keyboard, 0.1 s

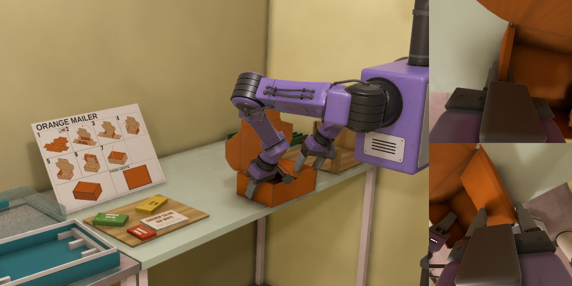R 320 658 1891, -36 89 27, 87 22 44, 65. L 131 710 1789, -30 90 31, 72 0 69, 13. Base. Camera 1554, 0 29 96, 100 -1 0

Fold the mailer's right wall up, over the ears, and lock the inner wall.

R> a6 f5 w6 i1 q2 l1 x6 L> x5
